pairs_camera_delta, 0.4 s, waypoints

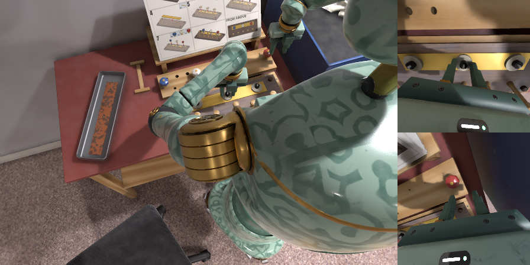R 305 -316 962, 2 38 92, 99 -12 3, 39. L 109 -150 945, 2 39 92, 100 -5 0, 32. Base. Camera 865, -3 -38 -92

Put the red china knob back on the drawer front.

R: position x=-26 y=-20 z=+16 rotation rx=+0.1 ry=+0.1 rz=-0.3 grip=+9 | L: position x=-21 y=-17 z=-26 rotation rx=+0.1 ry=-0.2 rz=-0.5 grip=+3 | base forward=+0 left=+0 turn_left=+0.0
